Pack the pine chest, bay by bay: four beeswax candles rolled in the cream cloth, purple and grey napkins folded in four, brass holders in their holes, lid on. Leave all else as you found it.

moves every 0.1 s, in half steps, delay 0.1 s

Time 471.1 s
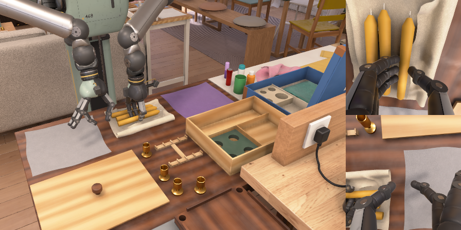C533 R433653480517594470414500450030t500475645i523600631m500523646r477601630e355554505 L465667508500600500550500413017t500518645i523484647m500484647r477484647e489565573

Lt500501500i500499500m500498500r500498500
Lt500502500i500497500m500497500r500497500
L502500504t500503500
Li500497500
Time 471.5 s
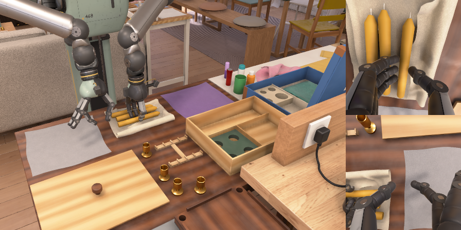C533 R433653480517594470414500450030t500475645i523600631m500523646r477601630e355554505 L465667508500600500550500413020t500519645i523483647m500482647r477482647e489565573

hold
hold
hold
L499496503
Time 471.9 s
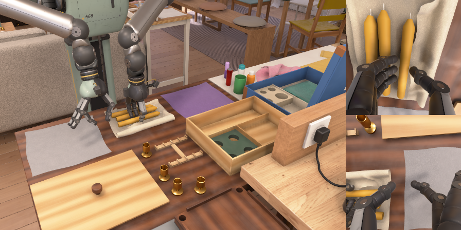C533 R433653480517594470414500450030t500475645i523600631m500523646r477601630e355554505 L465668508500600500550500413023t500521645i523481647m500481647r477480647e489565573

L499492503
L501488502
L502482504
L500476504
